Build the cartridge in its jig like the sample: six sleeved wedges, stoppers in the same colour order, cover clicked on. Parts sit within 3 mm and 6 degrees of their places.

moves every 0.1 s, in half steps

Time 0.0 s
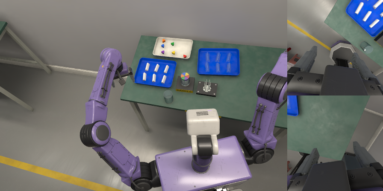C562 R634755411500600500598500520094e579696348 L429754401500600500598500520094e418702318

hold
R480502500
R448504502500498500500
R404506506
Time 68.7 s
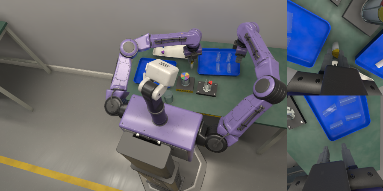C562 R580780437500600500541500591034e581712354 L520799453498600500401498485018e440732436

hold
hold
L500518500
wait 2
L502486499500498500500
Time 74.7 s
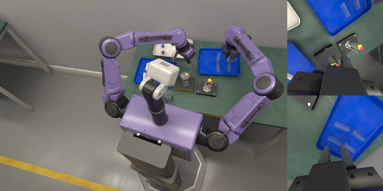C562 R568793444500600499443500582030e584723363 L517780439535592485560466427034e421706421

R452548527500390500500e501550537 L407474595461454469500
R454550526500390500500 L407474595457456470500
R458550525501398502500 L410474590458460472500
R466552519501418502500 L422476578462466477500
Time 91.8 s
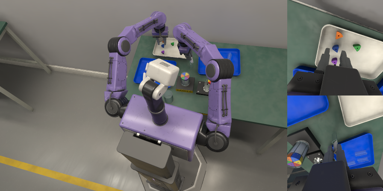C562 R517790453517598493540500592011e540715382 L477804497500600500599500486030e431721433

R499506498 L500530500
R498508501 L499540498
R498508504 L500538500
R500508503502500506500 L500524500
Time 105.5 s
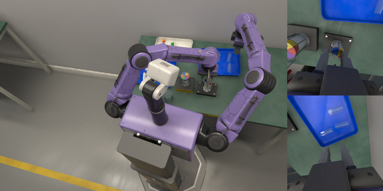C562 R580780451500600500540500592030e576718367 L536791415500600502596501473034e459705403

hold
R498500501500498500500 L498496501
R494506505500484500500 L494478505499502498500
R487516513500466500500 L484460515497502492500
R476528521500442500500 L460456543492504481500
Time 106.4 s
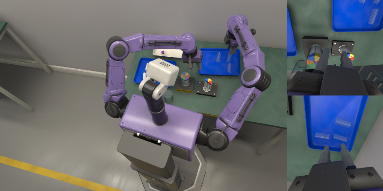C562 R574788457500600499484501599030e576725373 L523782429521597492593478470034e435702415

R463548534500400500500e493552536 L412474596484508457500
R461548535503402500500 L412472596484506457500
R461550535503402500500 L412474599484506457500
R461550535500402500500 L412472599484506457500
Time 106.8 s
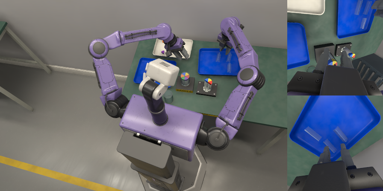C562 R567797463500600500427500568030e574733379 L507777448547586481581449470034e408711425

R465550533500406500500 L414472595485506458500e387590527
R472550526500426500500 L425476583487504464500
R481548518501450502500 L440482567491502472500
R491534507503474500500 L465488540494502482500
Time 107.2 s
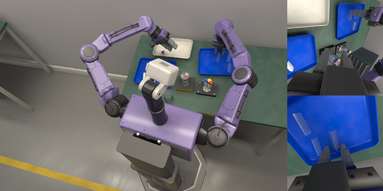C562 R562806468500600499406500533030e570741385 L494773462564573474567431473034e392725429

hold
R500504500
R500500500500500500500
hold
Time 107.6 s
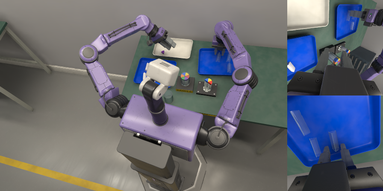C562 R562807468500600500405500530030e571742385 L493773463565571473566429473034e390727429

hold
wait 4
L502500499
hold
hold
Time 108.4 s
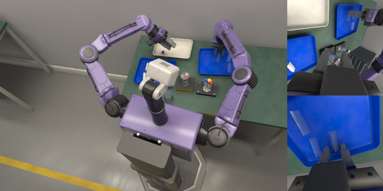C562 R562807468500600500405500531030e570742385 L494773463565571473566430473034e390727429

hold
hold
R502514499
R503530500500498500500
R503540500
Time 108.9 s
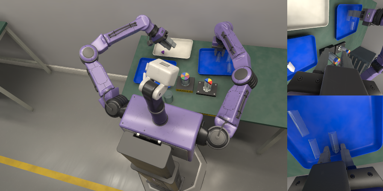C562 R562810468500600500405500530030e570743385 L494773463565571473566430473034e390727429

R501538502
R500524500
R500512500
hold
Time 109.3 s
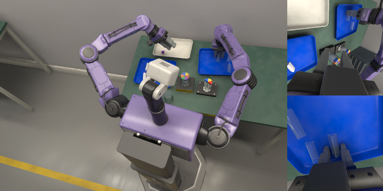C562 R562814468500600500405500530030e570745385 L494773463565571473566430473034e390727429

R500500500
hold
hold
R500500500500500500486
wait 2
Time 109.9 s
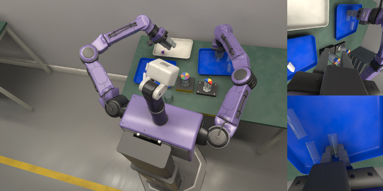C562 R562814468500600500405500530021e570745386 L494773463565571473566430473034e390727429

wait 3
R499470498500502500500
R493440498500508503500e502478493
R471420489504532515500
R448426479506558528500 L499498498
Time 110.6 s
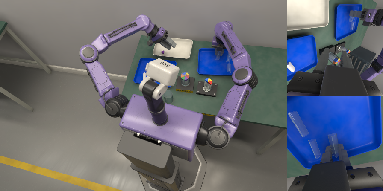C562 R561807468498600501406498535021e571742384 L494773463565571473566430473034e390727429

R427440471505582539500
R416454467501594547500
R409462464495600555500
R409464464490600559500e547474446
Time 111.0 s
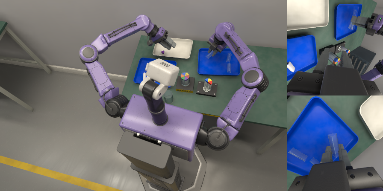C562 R549798463479597509432479571021e579733376 L494772463565571473566430473034e390727429

R409464464482596562500e544482448
R409464464476592564500e539486452 L503500498
R409462464469590565500e534490456 L523496490
R412464465465584565500e530490457 L545494480
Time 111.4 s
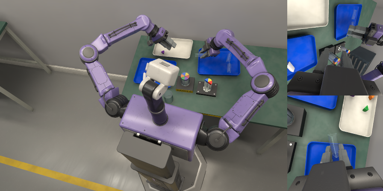C562 R532791457451585520497476597021e585730367 L494772462565571473566430473034e390726429

R425466469465572560500 L574492471498500501500
R442474474471554550500 L591496464
R463484485480534533500 L590514463498498501500
L577530468
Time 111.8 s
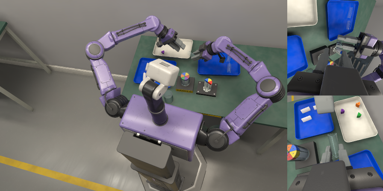C562 R521786452436572527536498593021e589729362 L508772457564571472566430474034e400723431

R493498498 L556540477
L538536483
L523524490
hold
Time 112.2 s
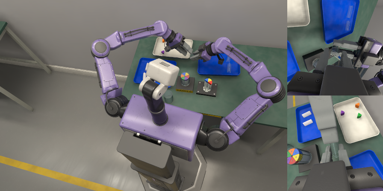C562 R520786452435571527538500592021e589729362 L516778453564571472566430474034e406723433

hold
hold
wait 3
L498500501
hold
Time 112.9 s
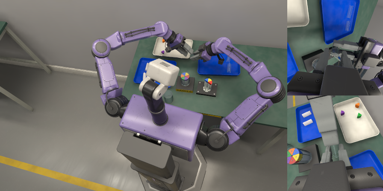C562 R520786452435571527538500592021e589729362 L516779453565571473566430474034e406723433

hold
hold
L500500500500500500481
hold
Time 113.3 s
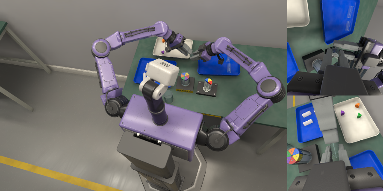C562 R520786452435571527538500592021e589729362 L516779453565571473566430474018e406723433

hold
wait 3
R500500500500500500513
hold
hold
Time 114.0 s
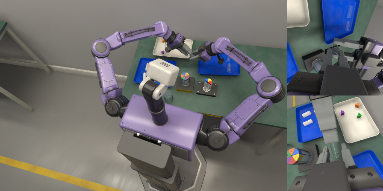C562 R520786452435571527538500592034e589729362 L516779454565571473566430474018e406723433

hold
R508492497 L500504500508508501500
R521478491 L502510499524522504500
R536464485491510505500 L503520498543542510500e530494502
R548458480475526510500 L505530494562564518500e547488502
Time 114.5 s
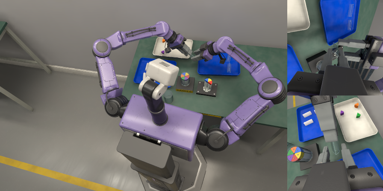C562 R523784451435571527539501592034e590728359 L516780453560575474564435459018e408723433

R551462478458546517500 L505536494571582523500
R548470480444560523500 L505538494572592528500
R544480481437568526500 L505538496566598530500
R541482484434570526500 L505538496560602532500
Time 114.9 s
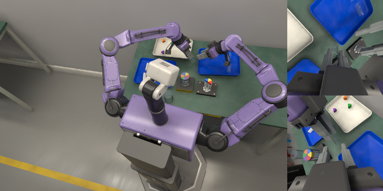C562 R531778447435570527563531571034e591723353 L517787452537592484537470412018e420721433

R539484482432572527500 L505538496551602534500
R538484483432572527500 L505538496543598535500e578510496
R538484483434572529500 L502544496533588535500e572518498
R538484483435570527500 L503552498525574532500e562526502
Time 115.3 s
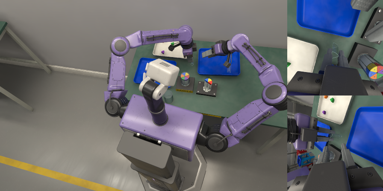C562 R538775444435571527576562521034e589718349 L518793452511599496483498401018e433722433

R535484486440562524500 L502556499516552523500
R529488488452552520500 L502552499507530512500
R519492492467536513500 L500538500504512505500
L498522501
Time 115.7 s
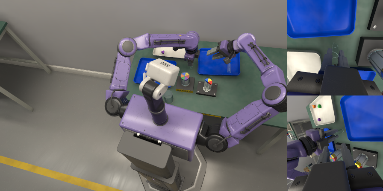C562 R543773442434570528567571477034e587714346 L518802452500600501461501408018e439726433

hold
hold
R500500500500500500500
hold
L499500498500500500511
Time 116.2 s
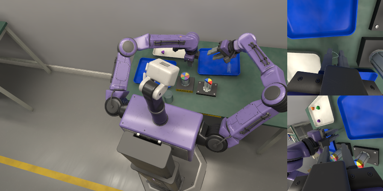C562 R544773442435571527565571473034e587714346 L518803452500600502461502408018e439726433

hold
hold
L500500500
L500496500
L497474500500502500500
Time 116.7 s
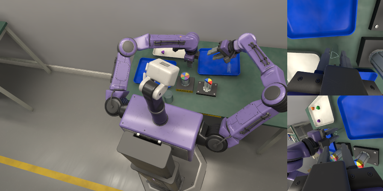C562 R544773442435571527565571473034e587714346 L518803452500600502460502408029e439726433

L485452497500508500500
L451456490500530500500
L415478482498554501500e407494514
L388500480498572501500e384510520
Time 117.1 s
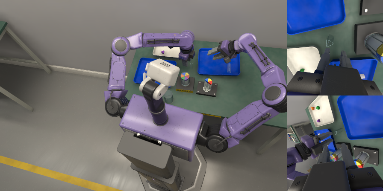C562 R544773442435570527565571473034e587714346 L509797450501600502443502418029e431722433

L377510479498578501500e374522517
L374516478498580501500e372528508
L376516477498580501500e372536501
L376516477498580504500e373540492
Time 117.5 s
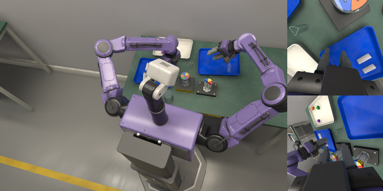C562 R544773442435570527565571473034e587714346 L488799447501600501412502452029e409727435

L376516477498580504500e375544483
L376518477498580504500e374554474
L380522476498578501500e381556464
L401528480498564501500e402552465
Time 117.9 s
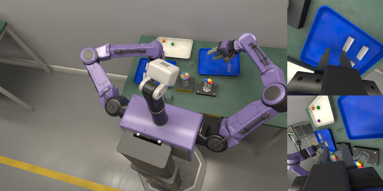C562 R544773442435570527565571473034e587714346 L468802443501600501400501496029e388735432

L428534485498546501500
L460528491
L482516496500512503500
hold
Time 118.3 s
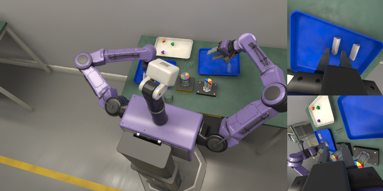C562 R544773442435571527565571473034e587714346 L461806441500600500401500511029e379741428

hold
hold
L501516502500498500500
L501530502
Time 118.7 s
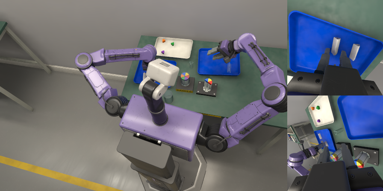C562 R544773442435571527565571473034e587714346 L461808442500600500401500511029e379741428

L501540502
L500538500
L500524500
hold
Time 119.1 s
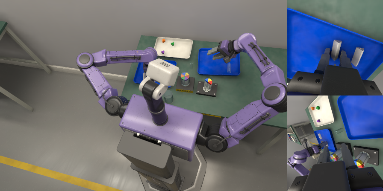C562 R544773442435571527565571473034e587714346 L461813442500600500401500511029e380743429

hold
hold
L500500500500500500482
hold
hold
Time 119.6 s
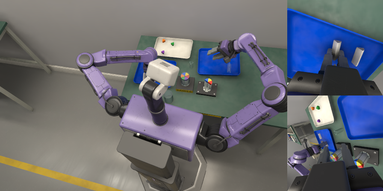C562 R544773442435571527565571473034e587714346 L461813442500600500401500511018e380743429

hold
hold
hold
hold
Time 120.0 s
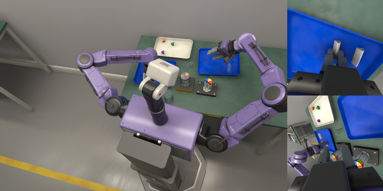C562 R544773442435571527565571473034e587714346 L461813442500600500401500511015e380743429

hold
L500472500
L507442502498496497500
L536424507493476488500
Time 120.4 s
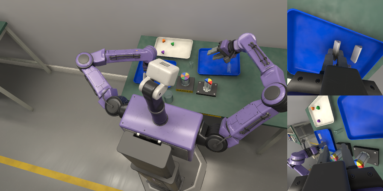C562 R544773442435571527565571473034e587714346 L462808442501600500400501509015e379741429

L571424513486454475500e518478507
L599438520479436466500
L614452523471426462500
L620462524465422461500
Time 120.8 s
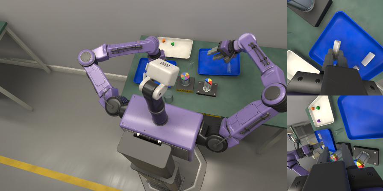C562 R544773442435571527565571473034e587714346 L478798445521597490406517472015e384738431

L622464524461422462500
L622462524455424464500
R496498501 L624462526451426467500e551510526
R477496510 L622462527445430469500
